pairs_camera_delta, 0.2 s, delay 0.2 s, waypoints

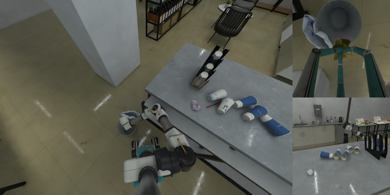R -282 314 1237, -21 31 93, -95 17 -27, 3, tips 0 -1 198, 5 10 200, -12 3 201. Base. Head -9 63. Camera 1764, 0 -45 -89

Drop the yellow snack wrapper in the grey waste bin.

position x=-9 y=+62 z=+109 rotation rx=+0.8 ry=-0.9 rz=+0.6 grip=+1 thumb thumb_x=+0 thumb_y=+10 thumb_z=-3 index index_x=-12 index_y=-14 index_z=-6 middle middle_x=+18 middle_y=-6 middle_z=-7 | base forward=+0 left=+0 turn_left=+0.1 | head pan=+0.0 tilt=-0.1
